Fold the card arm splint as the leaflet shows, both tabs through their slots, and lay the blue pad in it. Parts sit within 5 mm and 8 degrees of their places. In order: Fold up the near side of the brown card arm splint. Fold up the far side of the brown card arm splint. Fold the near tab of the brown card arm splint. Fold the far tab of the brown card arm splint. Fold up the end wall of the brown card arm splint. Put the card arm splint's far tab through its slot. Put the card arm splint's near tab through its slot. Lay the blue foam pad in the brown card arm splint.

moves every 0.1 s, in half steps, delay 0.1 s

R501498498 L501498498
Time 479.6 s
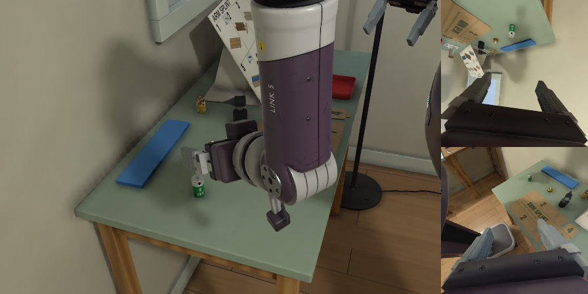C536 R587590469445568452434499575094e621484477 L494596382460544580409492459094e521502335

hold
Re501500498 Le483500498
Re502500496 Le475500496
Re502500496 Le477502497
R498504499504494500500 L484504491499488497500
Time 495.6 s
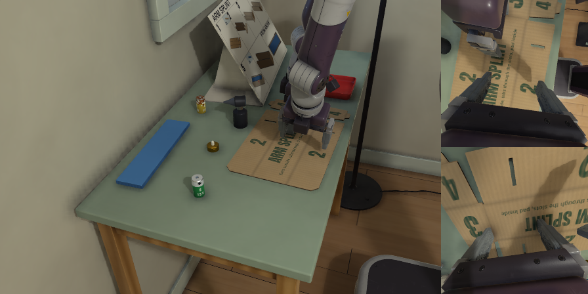C536 R541656489492600504460500408093e575535483 L546649457507592538591510459094e560531422

L513526493e495520504
L501526498e489522508
L498520499500500500500
L498512499
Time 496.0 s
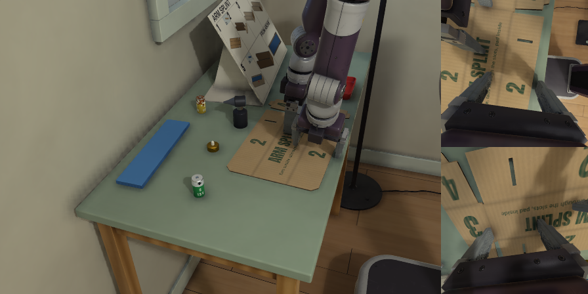C536 R541656489492600504460500408093e575535483 L552654455507592538590510458094e561534422

hold
hold
R499522502 L492506502
R499524502 L486502504
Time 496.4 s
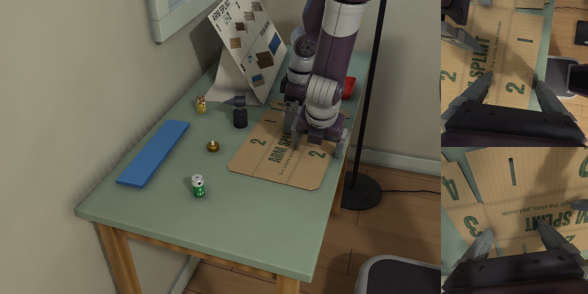C536 R541656489492600504460500408093e575536483 L552654455508592538590509458093e561534423

L480500507
L474500511
L475502512
L475500512
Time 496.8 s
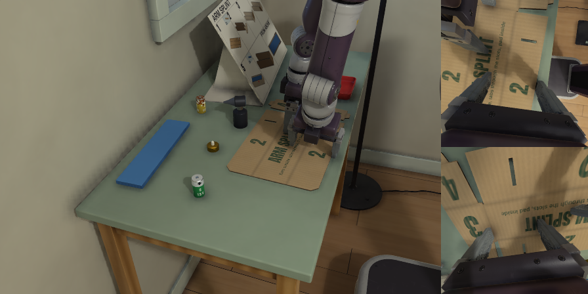C536 R541656489492600504460500409093e575536483 L550654456508592537590509458094e560534423

R502524501 L475500512
hold
hold
hold
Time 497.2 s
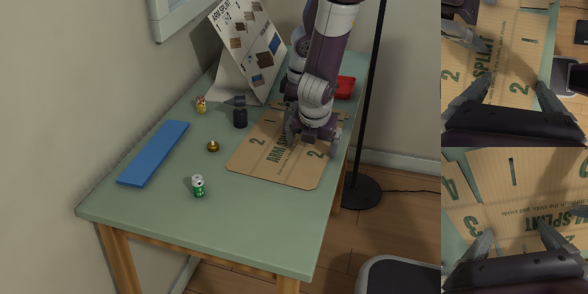C536 R541656489491600504459500409093e575536483 L549655456509593536590508457094e558535423

L483496511
L482494513
L483492511505498507500
L484488512
L484486512505498507500
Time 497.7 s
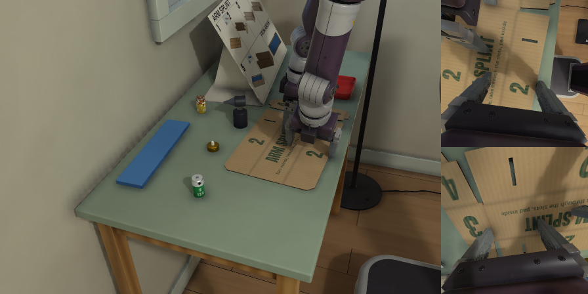C536 R540656490491600504458500409093e575536483 L548654456508593537590510457094e559534423

L483482514
L483478514505498507500
L481474515507498508500
L478470515
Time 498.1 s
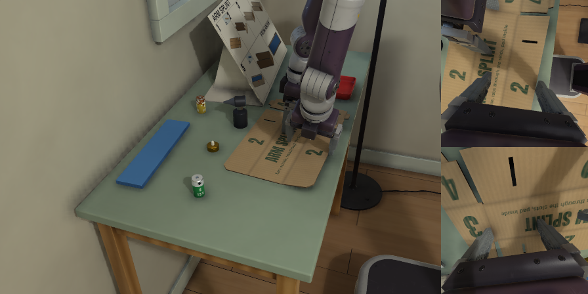C536 R540656490491600504457500410093e575536483 L548650456505592538589513457094e561531422

L481470515504498502500
L506494501500498496500
L537524481497500489500
L529534484
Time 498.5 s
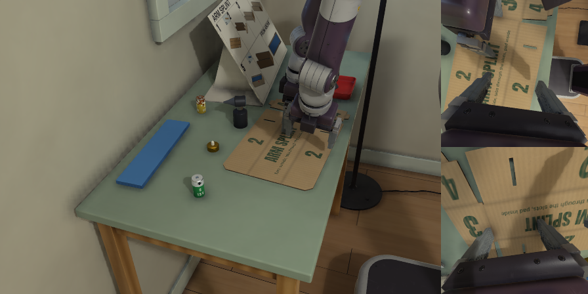C536 R540656490492600504457500410093e575536483 L549648456507592538590511458094e561528422

L508534493
L498520499
L497506501
hold
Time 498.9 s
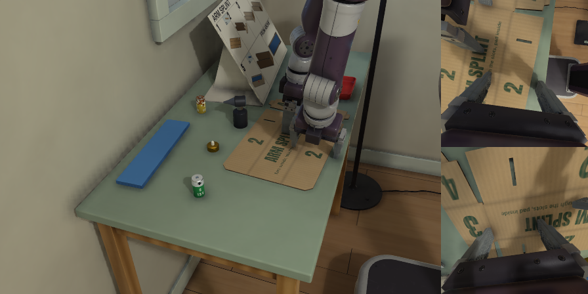C536 R540656490491600504457500410093e575536483 L551654455509592537590509457094e560534422

hold
L500500500
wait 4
L497500501
hold
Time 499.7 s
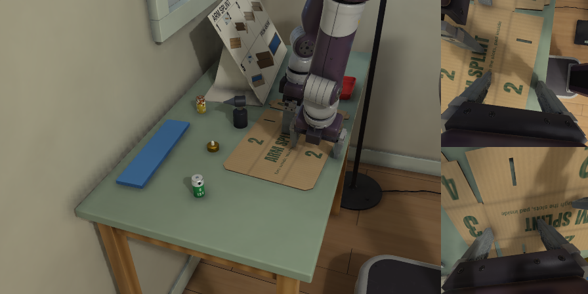C536 R540656490491600504457500410093e575536483 L551654455508592537590509457094e560534422

hold
hold
L488502505501502503500
L477502508501506503500
L472502510
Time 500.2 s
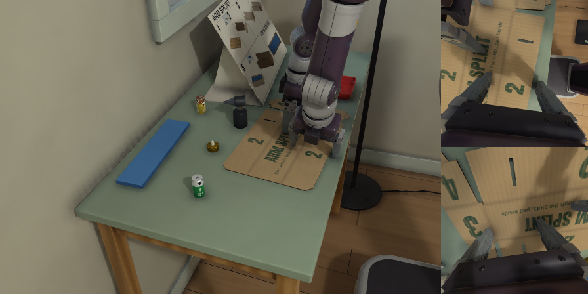C536 R540656490491600504457500410093e575536483 L549654455508592537589510456094e560534422

L476502507
L475500509503500504500
L470500509
L472498510504500509500
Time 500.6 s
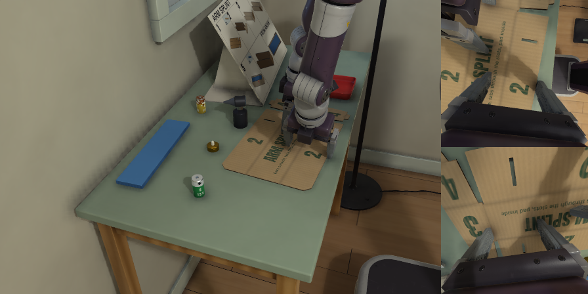C536 R540656490491599505456500410093e575536483 L547655456511592537589508455094e557535423

L476496510505500512500
hold
hold
hold
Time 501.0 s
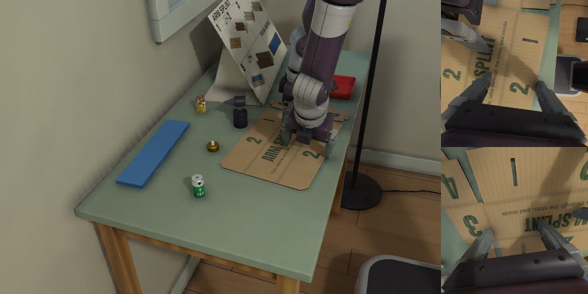C536 R540656490490599505457500410094e575536483 L546654456509592537588510454094e557535422

L481494510506500510500
L482492508508500515500
L482490508508498515500
L484488509507498513500
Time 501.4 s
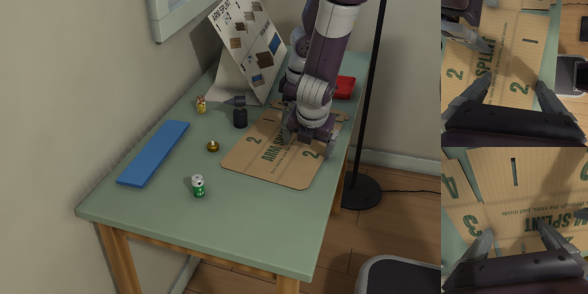C536 R540656490490599505457500410094e575536483 L546654456505592539588515455094e559535421

L484486509505500512500
L484486509506500510500
L485486510
L485486510
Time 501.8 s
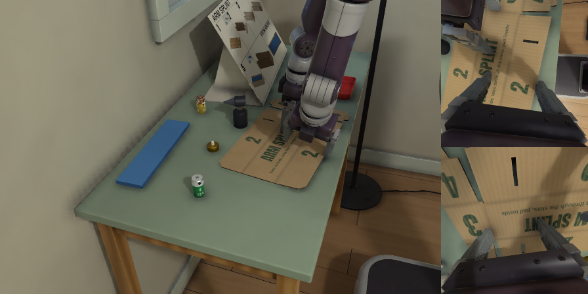C536 R540656490490599505457500410094e575536483 L546652455501591541587519455094e562533420

L485488510
hold
hold
hold
L484488509
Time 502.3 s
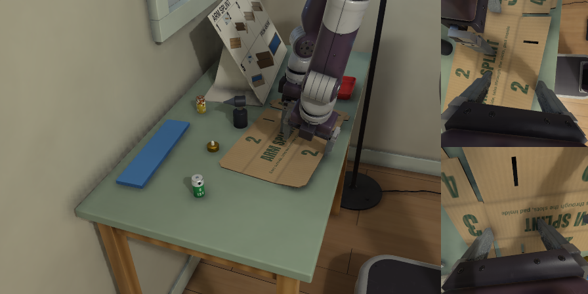C536 R540656490490599505457500410094e575536483 L546651455501591541587519455094e562532419

L479480509
L478476511
L477474513
L474472515
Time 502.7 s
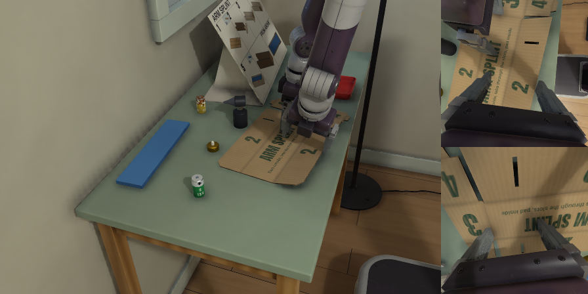C536 R539656490490599505456500410094e575536483 L544648456501591541587519455094e562530419

L484480509501500503500
L514504494495504493500
L540530481492508485500
L531546485493508487500
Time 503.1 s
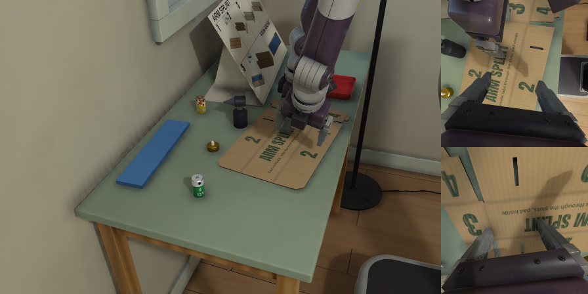C536 R539656490491599505457500410094e575536483 L543645457503591540587518454094e561527420

L513546493497504494500
L503528499499500497500
R514526499503494495500
L500500500
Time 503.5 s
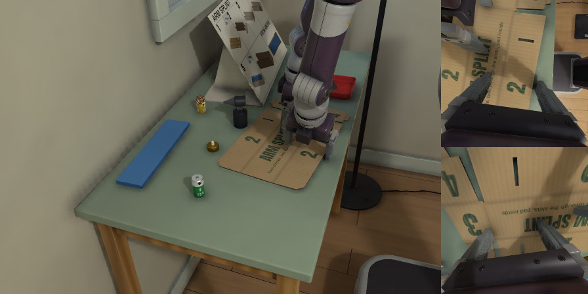C536 R539656490491599504457500410094e575536483 L547654455510592537586511451094e558534422

hold
L500500500
hold
hold
L495500504500502500500
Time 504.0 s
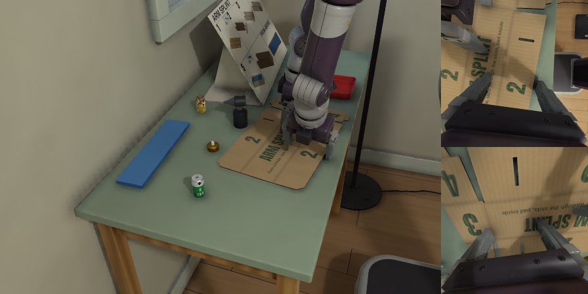C536 R539656490491599504457500410094e575536483 L547654455510592537586511451094e558535422

L488502509
L485502508
L485502508
L480498507503500506500
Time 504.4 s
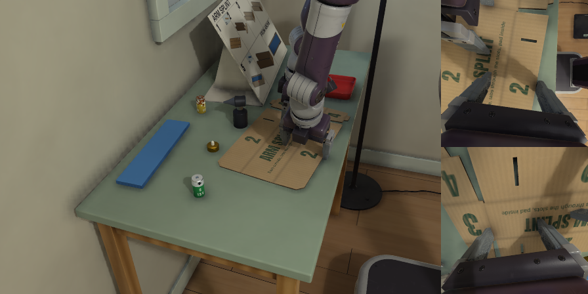C536 R539656490491599504457500410094e575536483 L545654456512592537586509450094e556535422

L477494508507500513500
L477486508513500523500
L477478508516500529500
L477472508517500532500
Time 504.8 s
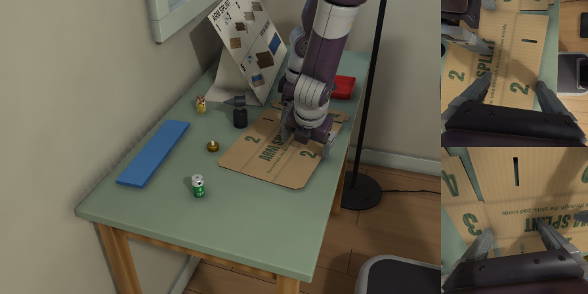C536 R539656490490599505457500410094e575536483 L545653456504591541585519450094e558535421

L480470507516500529500e539490473
Re491518495 L481470510512500520500e527486483
R516526500 L480470512507500513500
L476470514
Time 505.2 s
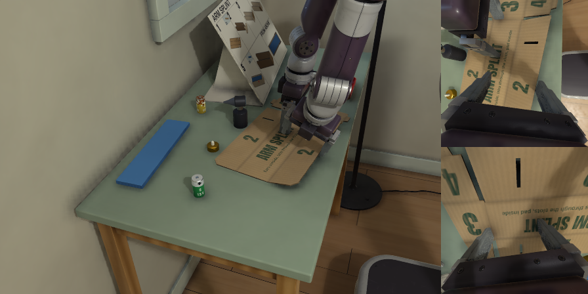C536 R539656490490599505456500410094e574536483 L543647455491587549580535452094e567531415

L475470516
L473470517504498505500
L472474519
L479484514
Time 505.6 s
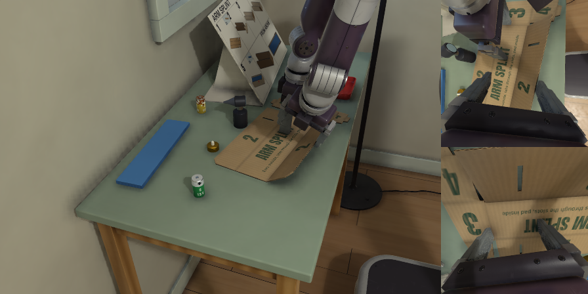C536 R539656490490599505456500410094e574536483 L540642457490587549580536452094e567528415

L489490508
hold
hold
hold
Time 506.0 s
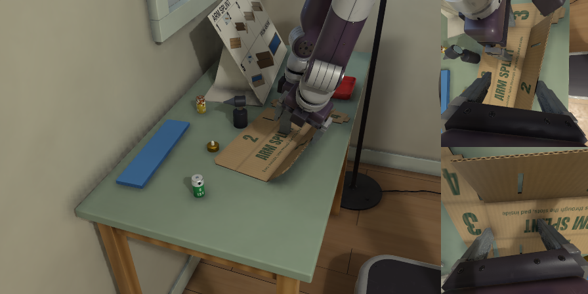C536 R539656490491599505456500410094e574536483 L539641458490586549580537453094e567527415

L484496512496504491500
L473496517490508481500
L466498520486506476500
L466498520484502475500
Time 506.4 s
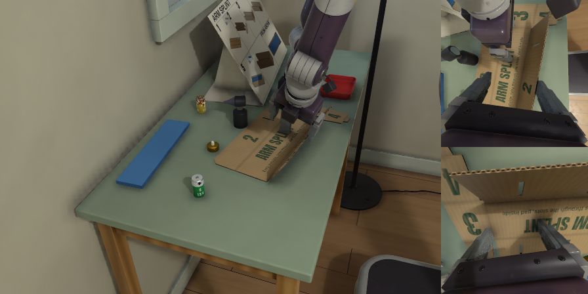C536 R539656490491599505456500410094e575536483 L535640461503590543581523447094e558526420

L466498520485500478500
L466500520487498482500
L467502519491498491500
L471502516
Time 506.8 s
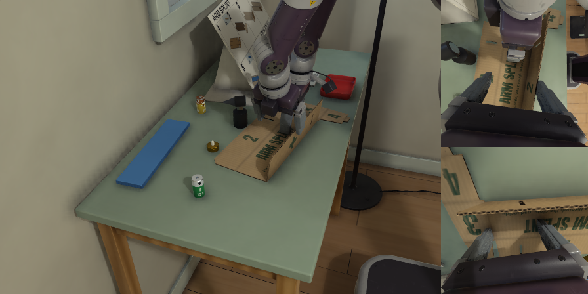C536 R539656490491599505457500410094e575536483 L529640464516592534584506445094e553529423

L475504516
L479502514
L495490504
L506478497502500501500
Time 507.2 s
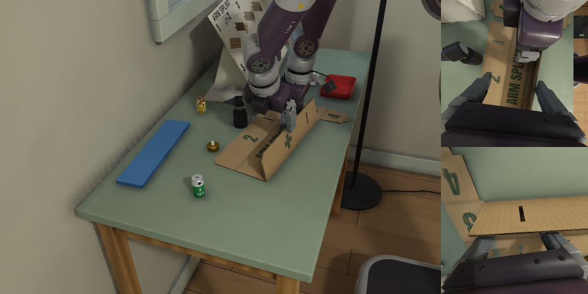C536 R539656490491599505457500410094e575536483 L525641467517593534584505446094e552533424

L506466497500500500500
L496464503499498497500
L470482518498494495500
L448508529497490494500
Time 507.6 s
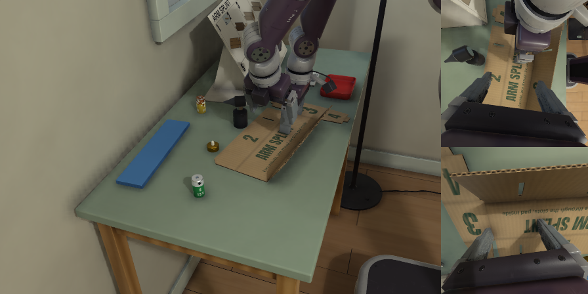C536 R539656490491599505457500410094e575536483 L525634467517593534585504447094e553528423

L444534529495488493500
L453554525497486494500
L466568516497486496500
L479570509497486496500
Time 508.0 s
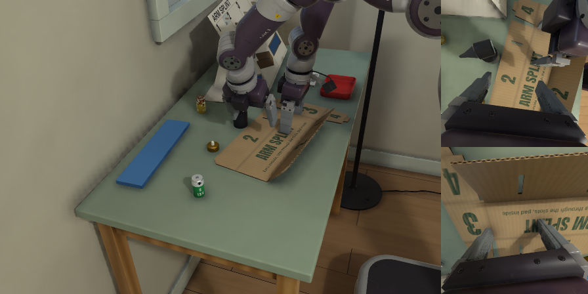C536 R539656490491599504457500410094e575536483 L513643473520593532589497455094e547542426

L491554504498490495500
L499534502498496495500
L502524501
L502520501
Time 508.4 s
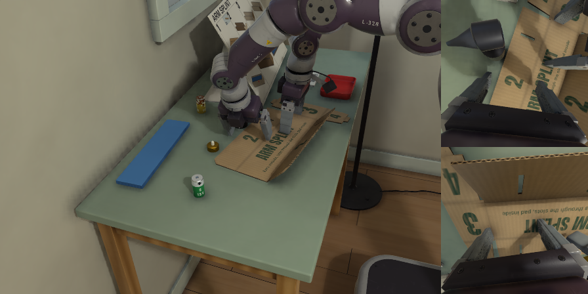C536 R539656490491599504457500410094e575536483 L511654473522592531591492460094e544556427

L500512500
hold
hold
R509516500503498495500 L503504499
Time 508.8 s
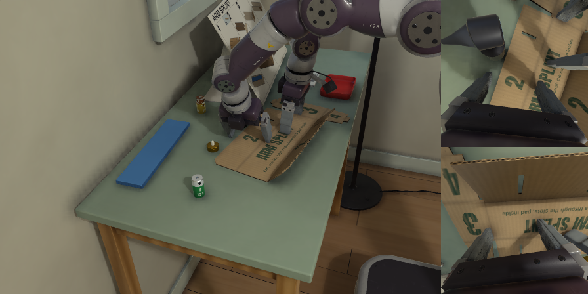C536 R539656490490599505457500410094e574536483 L511655473521592532591493460093e544557427

R502506501503502495500 L508500498
R499496502 L512498495
R501490503 L516498491
R510488499503500499500 L521498486
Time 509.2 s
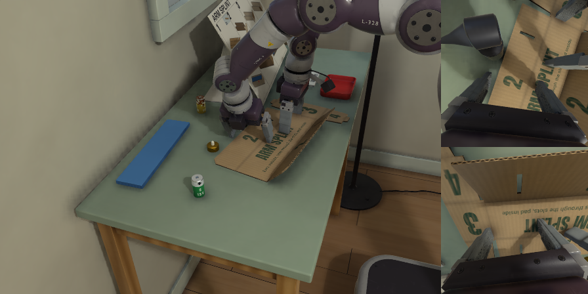C536 R539655490493600505456501410094e575536483 L512655473521593532591493460094e544556427

R516490495 L523498483498502499500
R518494496500502500500 L522498480
R517498498500504500500 L521500482501502498500
R517498498500504500500 L520500484
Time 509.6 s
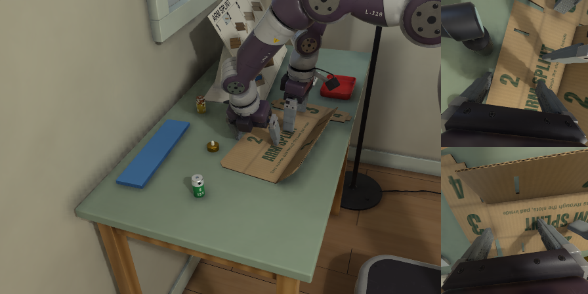C536 R542654489493600505455502411094e576533482 L517655469522593531591493459094e545551426

R515500497 L519498485
R510508499500502500500 L510496499498500499500
R505518498 L500496513498502499500
R503524499 L499502518498506499500
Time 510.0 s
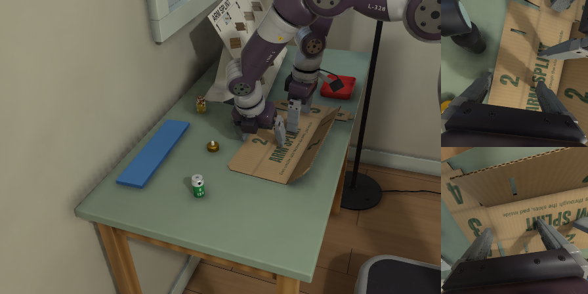C536 R544655489493600505453502412094e576533482 L519654468522592531591492458094e546549426

R502524501 L505506516499510497500
R502524501 L504506509
R502524501504500497500 L502506505
L500506504500502500500
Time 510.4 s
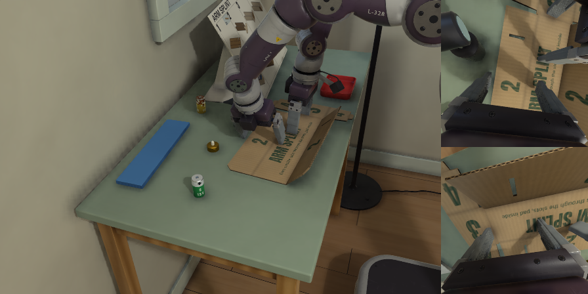C536 R544656489492600504453500411093e575534483 L520655471525592529588491454093e546552428

hold
hold
L504504502501500498500
L507502499501498498500
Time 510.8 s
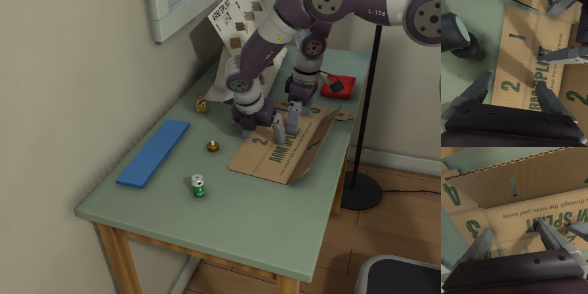C536 R544656489492600504453500411093e575534483 L520655471524593529589492454094e546552428

L514504496
L518504492
L521504486
L519504485
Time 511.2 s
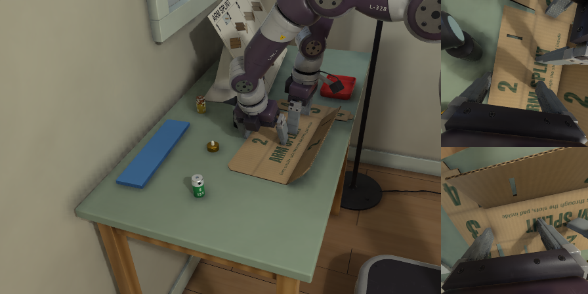C536 R544656489492600504454500411093e575534483 L521655470522593530589493455094e547550428

L521502486496500491500
L518500487495500488500
L516498491493502487500
L515498492493502487500
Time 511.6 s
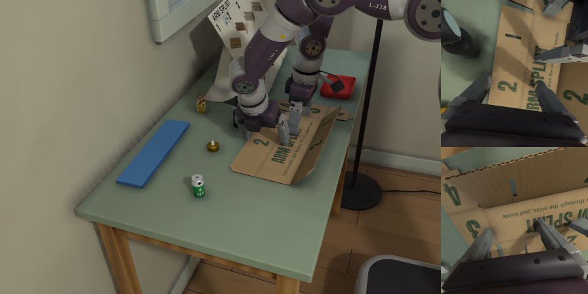C536 R544656488493600504456500410093e575534483 L522654469524592530589491455094e546549427

L514496494492500485500
L513492493492500485500
L514492491493500487500
L514492491495500488500
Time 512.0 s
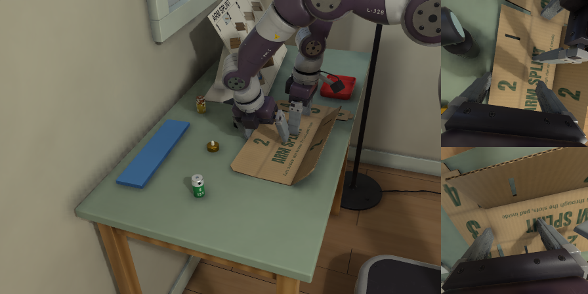C536 R545656488493600504456500410093e575534483 L522652469531592526588483456094e546551427

L515490492
L515490492
L518486492
L519482490
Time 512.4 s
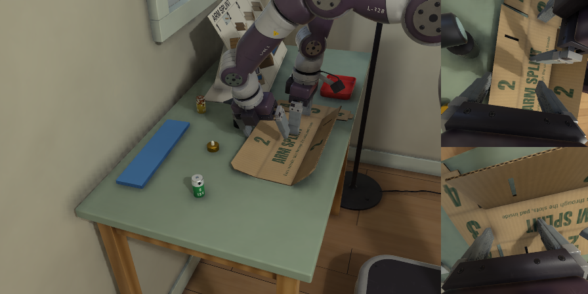C536 R545656488493600503455500411093e575534483 L522650469532591526588481456094e546550427

L522478489
L525476488
L528478486
L531480485
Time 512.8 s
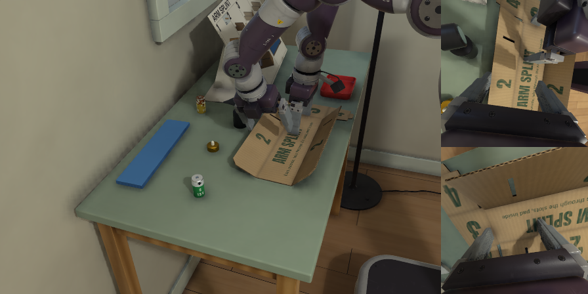C536 R545656488493600503455500411093e575534483 L526645467533591525588480456094e547544426

L521476491
L515482492
L492492502501500503500
L468508517503500506500
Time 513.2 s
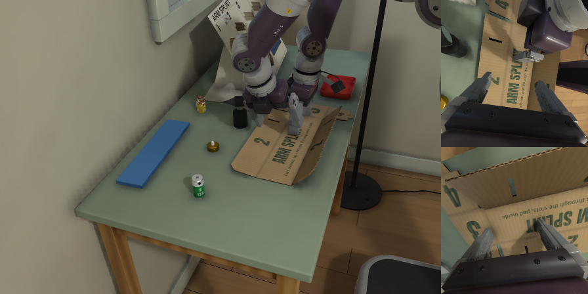C536 R545656488493600504455500411093e575534483 L529640465533591525588481456094e549538425

L458536523506500510500
L459560521505500512500
L472562514504500509500
L486550506503500506500
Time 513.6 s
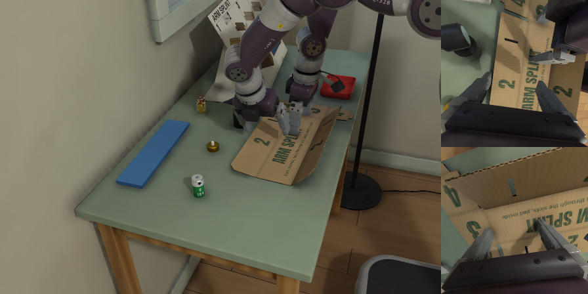C536 R545656488493600504455500411093e575534483 L521649469527592528588487455094e547546427

L495528502
L497510501
hold
L499502502
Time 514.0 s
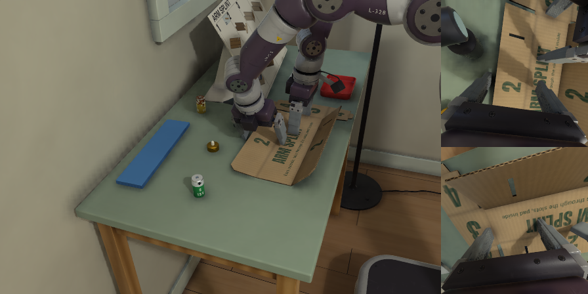C536 R545656488493600504455500411093e575534483 L520654469525592529589490455094e546551427

hold
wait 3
R500524504504502500500 L503500495499496497500
R502524501504500500500 L508498489497492494500
L511498488498494492500
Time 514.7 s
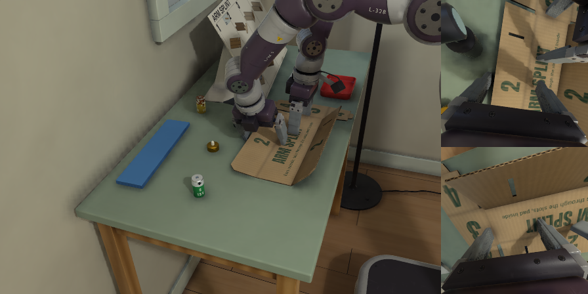C536 R545656488492600504455500411093e575534483 L521654469526592529590488457094e546551427

L515500490497498494500
L515498492
L515496492497502494500
R502524501505500498500 L517488493496502491500
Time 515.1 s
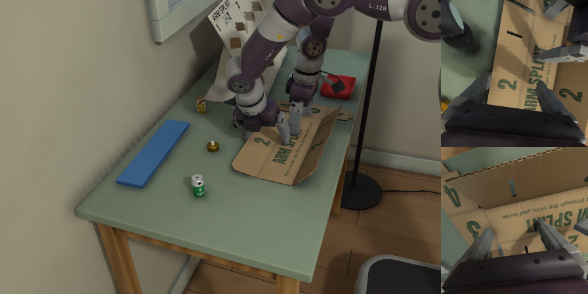C536 R545656488493600504456500410093e576534483 L522653467527592528590486459094e546549426

L517480493
L523474492497502494500
L526470489498502495500
L532470488501502498500
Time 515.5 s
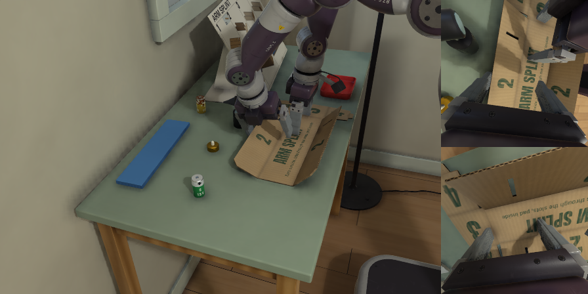C536 R545656488493600504456500410093e576534482 L524648466529592527590483460094e547545426

R501524503 L537474486502502501500
L540480485503502504500
L540488485503502506500
L540494485503504506500
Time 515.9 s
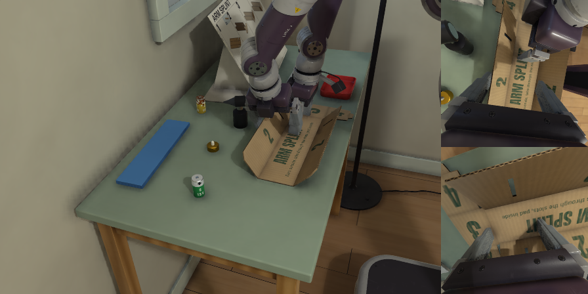C536 R545656488492600504457500410093e576534482 L530642464524592530591490460094e551535424

L537500486503504506466
L519508494505502507500
L499512502504502509460
L488512505502502508469
